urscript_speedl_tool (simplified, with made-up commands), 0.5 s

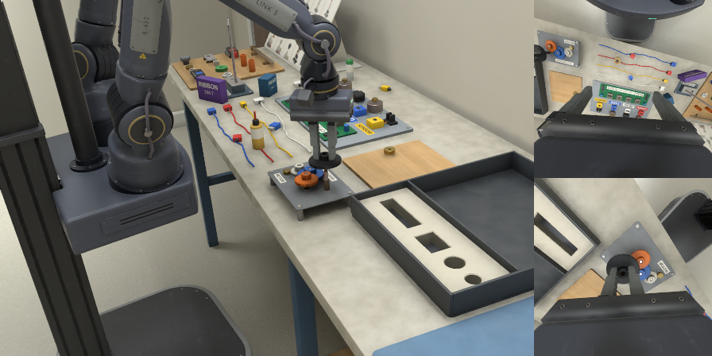R 60 504 1025, 0 100 0, -96 0 29, 19. L -79 269 1341, 0 100 0, -47 0 88, 110. Camera 616, -5 47 88, 100 10 0

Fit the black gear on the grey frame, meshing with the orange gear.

right: speedl(in_tool([0.000, -0.001, 0.023, 0.00, 0.00, 0.02]), a=5)
right: rq_move(254)
left: speedl(in_tool([0.000, 0.000, 0.000, 0.00, 0.00, 0.00]), a=5)
left: rq_move(0)
